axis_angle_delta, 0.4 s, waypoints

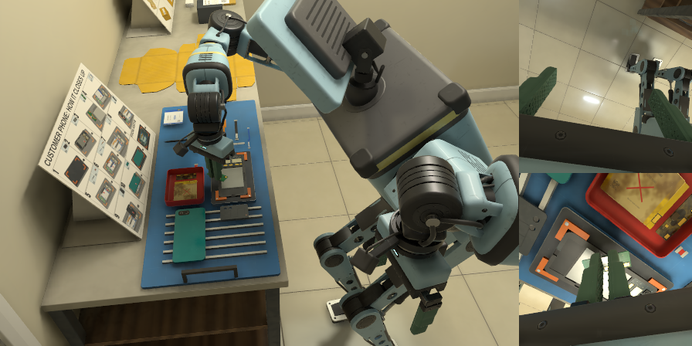R 472 -124 880, -1 0 -100, 64 -77 0, 8. L 279 425 1067, 0 0 -100, 0 -100 0, 110. Base. Camera 557 737 1662, -17 -72 -68, -96 27 -4

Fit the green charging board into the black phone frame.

right position: -2.5 3.7 -0.3; rotation: 0.01 -0.01 1.00 28.6; gripper: 0.0
left position: 0.0 0.0 0.0
base: 0.0 0.0 0.0
